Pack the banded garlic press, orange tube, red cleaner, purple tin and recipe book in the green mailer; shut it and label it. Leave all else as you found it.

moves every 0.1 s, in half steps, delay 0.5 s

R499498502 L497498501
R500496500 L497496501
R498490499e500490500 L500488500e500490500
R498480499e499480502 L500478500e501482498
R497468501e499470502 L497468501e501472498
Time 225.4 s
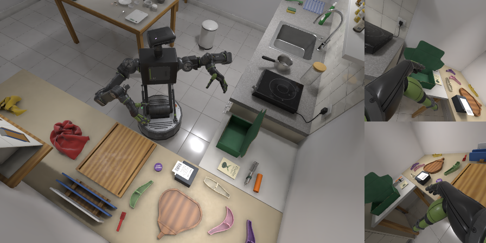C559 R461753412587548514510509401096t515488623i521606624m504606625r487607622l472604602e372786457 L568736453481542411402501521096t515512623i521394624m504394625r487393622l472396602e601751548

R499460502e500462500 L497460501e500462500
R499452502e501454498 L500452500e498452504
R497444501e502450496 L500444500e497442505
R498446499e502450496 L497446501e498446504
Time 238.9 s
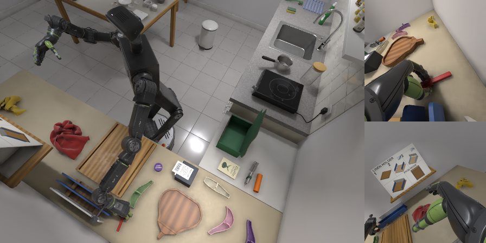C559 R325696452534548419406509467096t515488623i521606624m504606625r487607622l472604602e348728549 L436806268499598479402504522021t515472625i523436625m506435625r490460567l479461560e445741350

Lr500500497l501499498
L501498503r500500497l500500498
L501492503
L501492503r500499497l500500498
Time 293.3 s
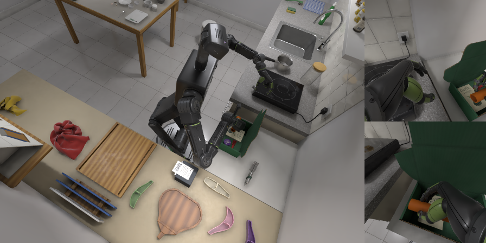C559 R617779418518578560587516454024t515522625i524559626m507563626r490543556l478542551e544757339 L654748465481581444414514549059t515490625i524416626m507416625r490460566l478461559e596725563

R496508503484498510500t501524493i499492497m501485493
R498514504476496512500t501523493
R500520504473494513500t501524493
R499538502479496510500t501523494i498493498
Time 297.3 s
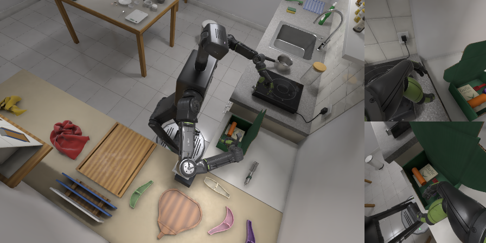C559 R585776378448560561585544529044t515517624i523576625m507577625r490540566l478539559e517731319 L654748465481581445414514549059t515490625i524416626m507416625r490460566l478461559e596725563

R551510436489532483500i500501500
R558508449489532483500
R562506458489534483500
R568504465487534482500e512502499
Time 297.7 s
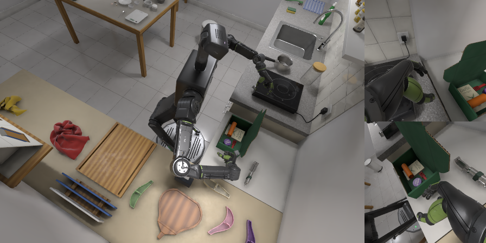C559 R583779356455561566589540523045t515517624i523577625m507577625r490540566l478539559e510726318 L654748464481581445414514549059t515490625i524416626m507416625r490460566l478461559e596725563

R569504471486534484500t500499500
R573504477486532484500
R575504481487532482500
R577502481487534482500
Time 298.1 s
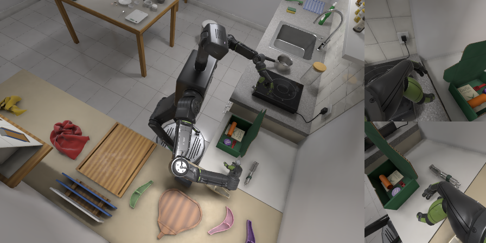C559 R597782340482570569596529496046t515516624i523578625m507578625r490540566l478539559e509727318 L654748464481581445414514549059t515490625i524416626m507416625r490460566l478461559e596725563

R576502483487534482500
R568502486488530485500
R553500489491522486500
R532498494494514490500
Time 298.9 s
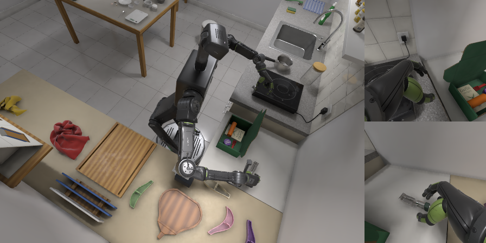C559 R629785329530580553586502449047t515516624i523578625m507578625r490540566l478539559e519733320 L654748464481581445414514549059t515490625i524416626m507416625r490460566l478461559e596725563

hold
hold
R499498502
hold
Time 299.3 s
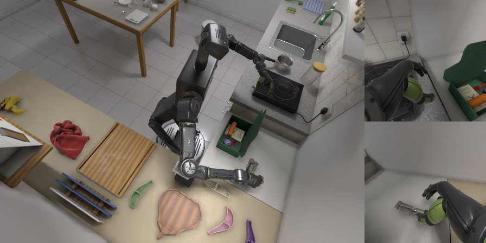C559 R632785328534580550584498446047t515516624i523578625m507578625r490540566l478539559e520734320 L654748464481581445414514549059t515490625i524416626m507416625r490460566l478461559e596725563

R499496502
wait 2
R503526508
R507552513500502500500
R506560514
R503550508
R500542504
R500534504t500505500i500495500m499495500
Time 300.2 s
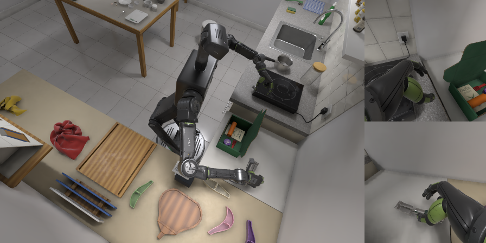C559 R633785328534580550584498446047t515516624i523578625m507578625r490540566l478539559e520734320 L654748464481581445414514549059t515490625i524416626m507416625r490460566l478461559e596725563

R498520504
R495518504m500495500
R495518504t500504500i500495500m500495500
R495518504t500504500m500495500
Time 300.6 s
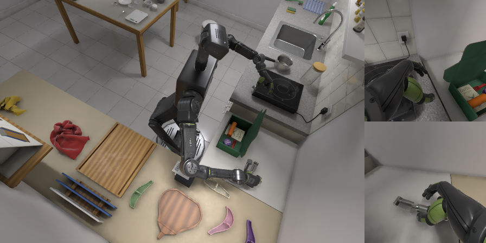C559 R634796331534580550583498445047t515516624i523578625m507578625r490540566l478539559e523740323 L654748464481581445414514549059t515490625i524416626m507416625r490460566l478461559e596725563

Ri500496500m500495500
R493518505t500504500i500496500m500495500
Rt500499500i500496500m500495500
Ri500496500m500495500
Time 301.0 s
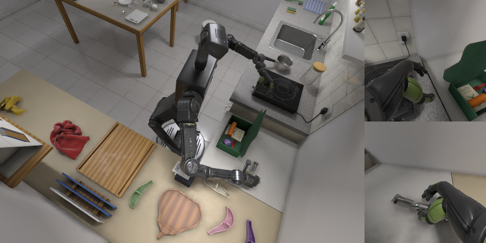C559 R635799330535580548583497445037t515520624i523573625m506572625r490540564l479539558e525742324 L654748465481581444414514549059t515490625i524416626m507416625r490460566l478461559e596725563

Ri500495500m500495500
Ri500495500m500495500
Ri500495500m500495500
Ri500495500m500495500
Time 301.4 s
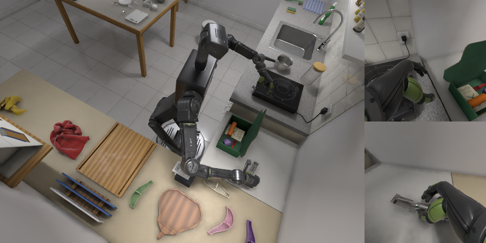C559 R635800330535581548583497445030t515523624i523569625m506567625r490540564l479539558e525742324 L654748465481581444414514549059t515490625i524416626m507416625r490460566l478461559e596725563

Ri500495500m500495500
Ri500495500m500495500
Ri500495500m500495500
Ri500495500m500496500
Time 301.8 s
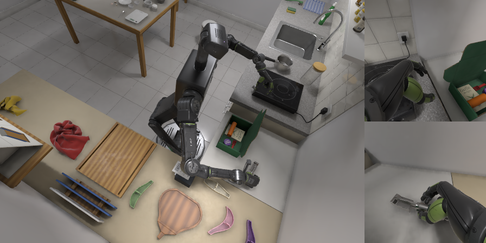C559 R635800330535581548583497445025t515522624i523563625m506561625r490540564l479539558e525742324 L654748465481581444414514549059t515490625i524416626m507416625r490460566l478461559e596725563

Ri500495500m500499499
R493516505t500512498i499496498m500495497
R493496505t502527493i497489495m499489493r500500499l500501499
R493470505t504539485i496483490m498483489r500500497l500501498e492480489
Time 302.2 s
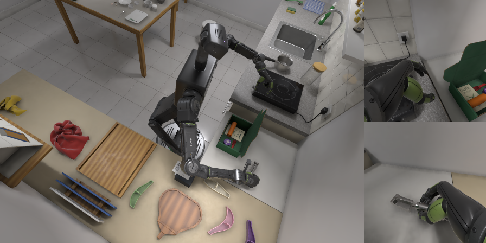C559 R635800330535581548583497445019t515522624i524557625m506555626r490540564l479539558e525742324 L654748465481581444414514549059t515490625i524416626m507416625r490460566l478461559e596725563

R493436496m498482489
R491408482t505538485i497480491m498481489r500500497l500500498
R481408459t504539483i502479490r500500497l500500498
R473420439
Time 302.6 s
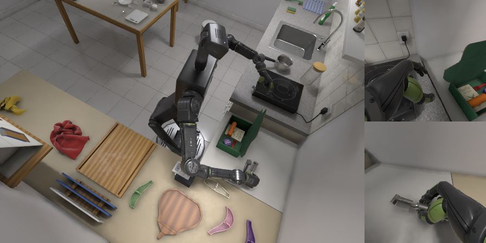C559 R635800330534581548583497445014t515523624i524554626m506552625r490540564l479539558e525742323 L654748465481581444414514549059t515490625i524416626m507416625r490460566l478461559e596725563

R471430426t502540483i496481491r500500497l500501498
R472438424
R477448436
R480460451t502540483r499501499l500501498
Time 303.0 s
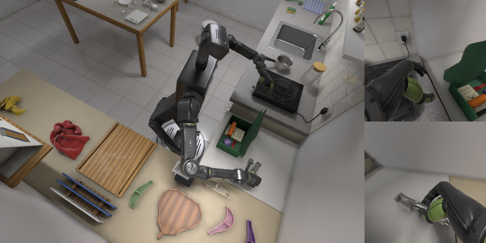C559 R633787328534580549583498445011t517525624i521554625m506550624r490540561l479540555e520734320 L654748464481581445414514549059t515490625i524416626m507416625r490460566l478461559e596725563

R488476476
R493488492
Rt501540483r500501499
hold
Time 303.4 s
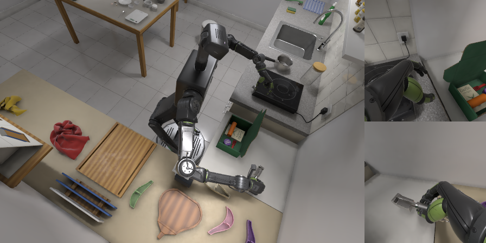C559 R628773312534580549583498445011t516525624i523553625m506550625r491540558l479541553e516727317 L654748464481581445414514549059t515490625i524416626m507416625r490460566l478461559e596725563

R499496502
Rr500502499 B495502498
B483505493
B469509487
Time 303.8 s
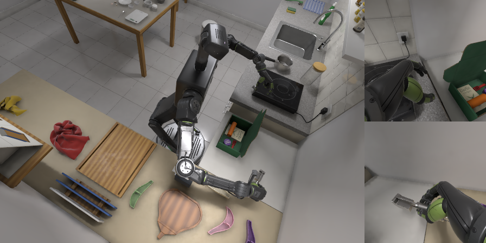C559 R626769308534580549583498445011t516525624i523553625m506550625r490541557l479542551e515726317 L654748464481581445414514549059t515490625i524416626m507416625r490460566l478461559e596725563

B457513481
B449516478
B443518476
B442519475
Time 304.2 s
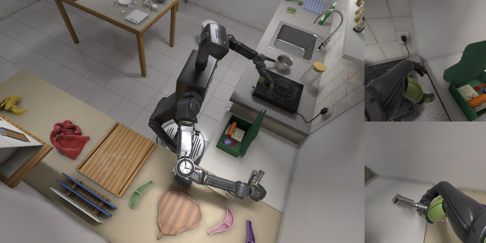C559 R625769307534580549583498445011t516525624i523553625m506550625r490542556l479542551e515726318 L654748464481581445414514549059t515490625i524416626m507416625r490460566l478461559e596725563

B445518476
B452516479
B461512483
Rt501540483i496482492 B473508488
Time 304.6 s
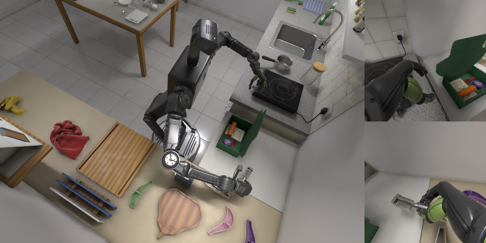C559 R603769314537580547580498441011t516525624i523553625m506550625r490543556l479542551e493725329 L640747469478581446417514554059t515490625i524416626m507416625r490460566l478461559e587723571

B486504494
hold
Ri493487493
hold
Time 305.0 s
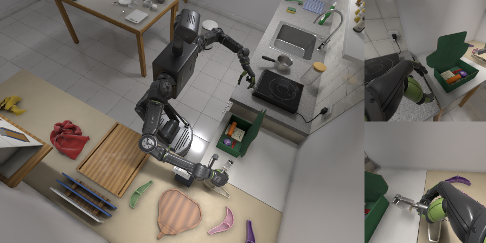C559 R575769325540580545576498435011t516525624i523553625m506550625r490543556l479542551e467726347 L622747477475581447421514559059t515490625i524416626m507416625r490460566l478461559e577725581

hold
Ri497482492
Ri499481491
hold
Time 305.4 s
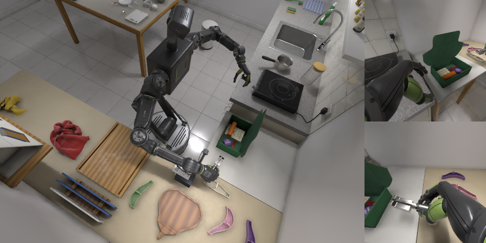C559 R565769329541580544574498433011t513525624i527551625m506550625r490543556l479542551e458726354 L616747480474581448422514561059t515490625i524416626m507416625r490460566l478461559e573725585

Rt505540483i496485493
Ri497483492
R499496502
R510488519497498501500i494486494
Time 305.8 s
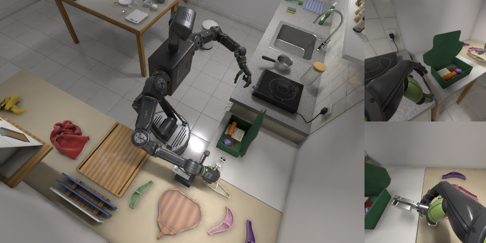C559 R566769328541580544575498433011t513525624i521553625m506551625r490543556l479542551e458726353 L617748479473581448422514561059t515490625i524416626m507416625r490460566l478461559e573725585

R529478544492498503500i495484493
R548470568488496505500
R558468580486494506500
R563470587484494505500
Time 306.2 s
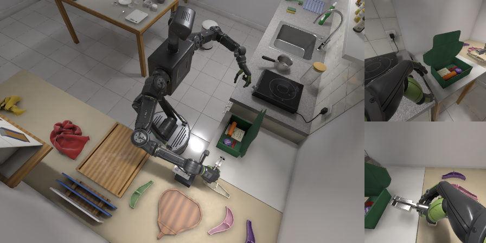C559 R566769328541580544575498433011t513525624i525552625m506551625r490543556l479542551e458726353 L617748479473581448422514561059t515490625i524416626m507416625r490460566l478461559e573725585

R562474589484494505500t506540482i493486493m498481488
R562482589483492507500
R564488589483492507500
R564496589484494505500t506539483i495482491
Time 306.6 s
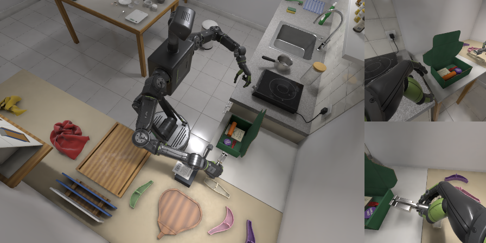C559 R573765338538584540576496435011t513525624i527551625m506551625r490543556l479542551e463726353 L616748479473581448422514561059t515490625i524416626m507416625r490460566l478461559e573725585

R563502587486494506500e587516518
R562510589485492508500e591514525
R563514587483494507500e592516532
R560522588484494505500e590520540
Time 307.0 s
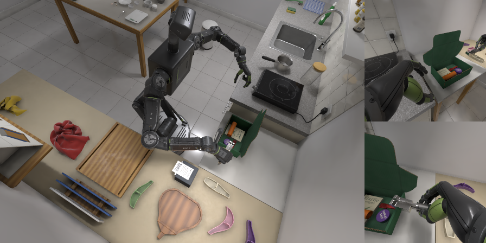C559 R587762356532590530580492440011t514526624i524554626m506551626r490543556l479542551e478731354 L617748479473581448422514561059t515490625i524416626m507416625r490460566l478461559e573725585

R560528585484494505500e587518545
R557534581484494505500e583516552
R554536578486494506500e579514557
R546532569489494503500e565514554
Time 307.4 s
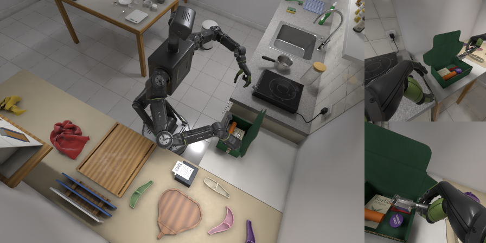C559 R601764375525594521583490445011t514526624i525553626m507551626r490543556l479542551e497734359 L617748479473581448422514561059t515490625i524416626m507416625r490460566l478461559e573725585

R534524551490496502500e548508543
R517512529t506539483m497480487
R504502509
R496498498500500500500
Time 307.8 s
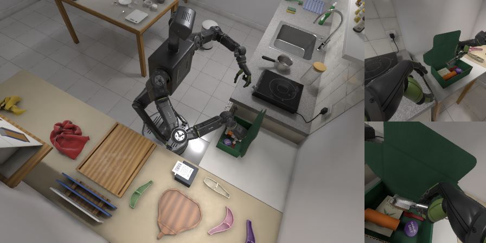C559 R614771392520597510586487450011t514526624i525553626m507551626r490543556l479542551e514738370 L617748479473581448422514561059t515490625i524416626m507416625r490460566l478461559e573724585

R496496498
hold
R498498499506498497500
R497504496516496490500
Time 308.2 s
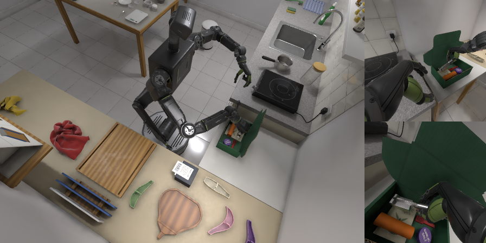C559 R621776402518598505587486453011t515526624i525553626m507551626r490543556l479542551e521739376 L617748479473581448422514561059t515490625i524416626m507416625r490460566l478461559e573724585

R497508494523496485500
R495510493529496483500
R495512493530494482500
R497514494530494482500
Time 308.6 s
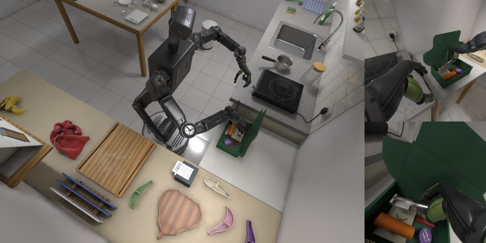C559 R621777402518598505587486453011t515526624i525553626m507551626r490543556l479542551e521739376 L617748479473581448422514561059t515490625i524416626m507416625r490460566l478461559e573724585

R497528496525496486500
R497546496517496489500t507539483m497479486
R496558498510498494500
R496556498504500497500
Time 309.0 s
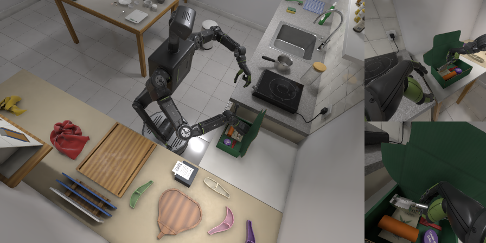C559 R621779401528593523587486454011t515526624i525553626m507551626r490543556l479542551e513744373 L617748479473581448422514561059t515490625i524416626m507416625r490460566l478461559e573724585

R497546501e503514513
R497536501t506537485i494483492m498482488e503508508
R496520500t502517496i497492497m499491495
Rt499499500i500499500m500501500
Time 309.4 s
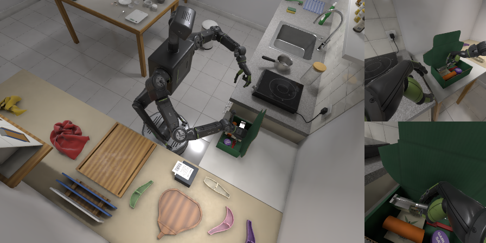C559 R621787401535585539588485454011t515526624i525553626m507551626r490543556l479542551e508750374 L617748479473581448422514561059t515490625i524416626m507416625r490460566l478461559e573725585

Rt498496500i499501500m500502500
Rt498495500i500503499m500505500
Rt499489500i500517500m500519500r500499502l500500503
Rt499493500i499517498r500498506l500498504
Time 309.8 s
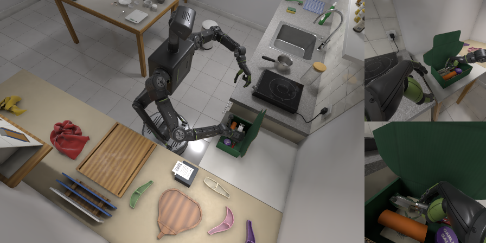C559 R622795401536584539587484454011t517526624i526554626m506551626r490543556l479542551e508752375 L617748479473581448422514561059t515490625i524416626m507416625r490460566l478461559e573725585

Rt499500500i498511499r500498504l500497508
Rt499506500i498502499r500497504l500498506
Ri499498500r500498504l500499505 Lt500499500m500501500
R496490500t500504500m500500499l500500506 L495508484500498500500i500501500
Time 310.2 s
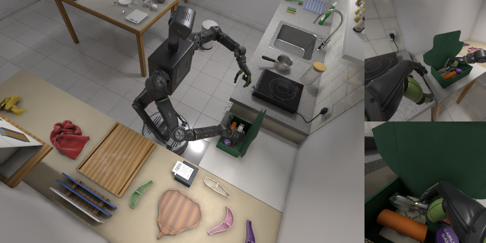C559 R622796401536585539587484454018t516522624i525558626m506554626r490543556l479542550e508752376 L617748479473581448422514561059t515490625i524416626m507416625r490460566l478461559e573725585

R496462500l500500507 L492524460502496501500
R496428498r500500502l500500505 L487540435502494501500t500496500m500502500
R494404499r500501502l500500499 L482548421501492503500t500487499i499506500m500506499r500500498l501500498
R478400504498500499500t500503500m500499500 L480552417501492503500t500495500i500503500m500503500r500499500l501500500
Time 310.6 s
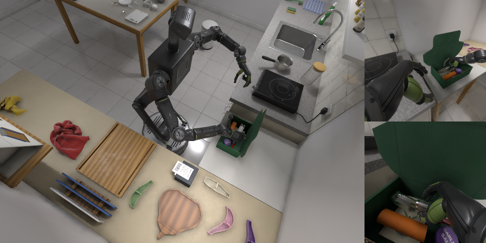C559 R621795401536585538587484454036t515520624i524572625m506570626r490541561l479539556e508752376 L617748479473581448422514561059t515490625i524416626m507416625r490460566l478461559e573725585

R456406511t500500501i500501500m500501500l500500497e479470467 L482554417502492501500t501482497i499511499m500510498r500499498l500500498
R435416516497500496500t500499500e464476465 L482554417502490501500t500498500i500502500m500501501r500500501l500500501
R425424518496500495500e457480466 L481554416502490501500t500491498i500505499m500505499r500500499l500500499
R421426518496500495500 L481554416502492501500t499507501i501500500m500499501r500500502l500500502
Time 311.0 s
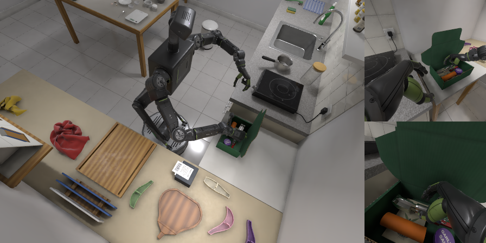C559 R621785401536585539587484454031t515523624i524570625m506570625r490539565l479539563e508748372 L615754469474581448420513559055t515488625i524417626m507418625r490460566l478461559e578736576

R423424514496502495500t500499500i500501500 L484554417502492501500m500501500r500500501
R430420509496502495500t500499500 L486546427502492501500m500500501
R437414504494500495500t500498500i500502500m500501500 L488536444502494501500
R456408493492500494500 L492522469500496500500
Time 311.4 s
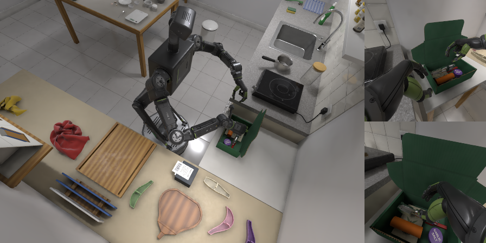C559 R613768403537585537587482454031t515524625i524571625m506571625r490540566l479539560e503744367 L613765454476581447417511554034t516474623i523425625m507425624r490459564l479461558e580747563

R482404479490502493500t500498500m500502500e499450479
R514414464488502492500 L497500501
R545432451490502493500i500501500
R569452446492502494500
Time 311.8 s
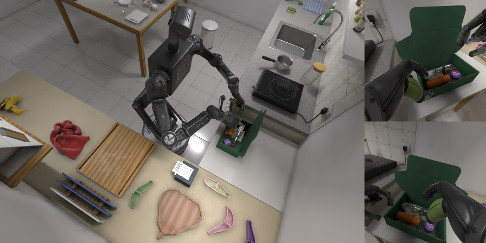C559 R596750405542585533585476454034t515522624i524572625m506571625r490540566l479539560e493738359 L609777435478582447413509549040t515480624i524425625m507425625r490460566l478461560e579761543

R579464447492502494500t500499500m500501500
R581476448494500495500
R583482448494500495500
R575486455494502495500e545484517
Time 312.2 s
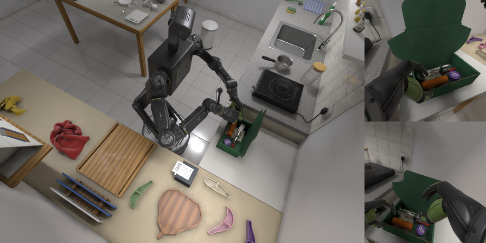C559 R595731399547584526583468455037t515521624i524573625m506573625r490540566l479539560e495729356 L608779432479582446413509548041t515481624i524425625m507425625r490460566l478461560e578762542

R558490467496502495500
R533494479497502496500
R513498493
hold
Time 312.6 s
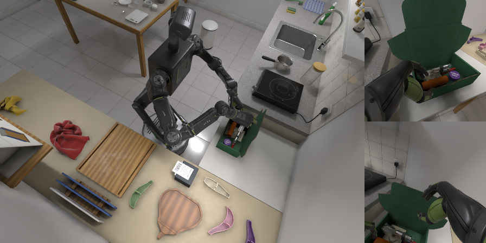C559 R612725387550584522582463456039t515520624i524574625m506574625r490540566l479539560e505726359 L609779432479582446413509548041t515481624i524425625m507425625r490460566l478461560e578762542

hold
hold
hold
R497498501
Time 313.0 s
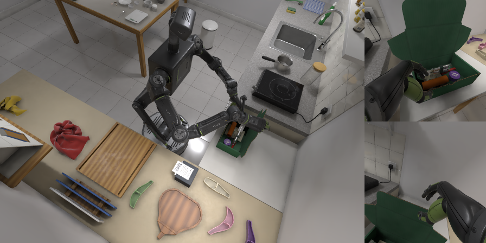C559 R623723381552583520581460456039t515520624i524574625m506574625r490540566l479539560e510723361 L609779432479581446413509548041t515481624i524425625m507425625r490460566l478461560e578762542

L501498503
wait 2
R499500502t500501500 L497502501t500499500i500501500m500501500
R503514504t501504500i500499500m500499500 L495516497t501496500i500502500m500502500
R507530508t501513498i499495500m500494499r500500498l500500498 L489532494500498500500t501485497i499506499m500507498r500500498l501500498
